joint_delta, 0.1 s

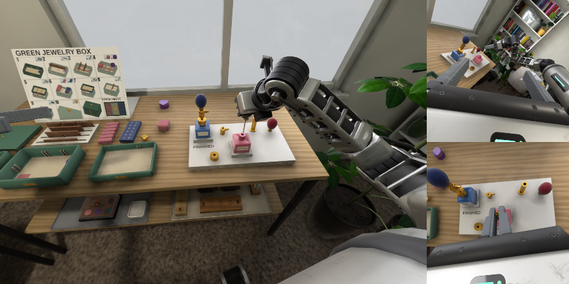R joints 33 47 -25 126 -144 98 46, 475 -262 947, 61 -6 -79, -9 -100 0, 6. L joints 27 40 2 101 -56 84 -27, 423 190 1085, 6 -100 -7, -90 -9 42, 110. Torso joints 379. Camera 116 -27 1253, 65 -23 -72, -34 -94 0

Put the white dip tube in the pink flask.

R496499498497499494498494
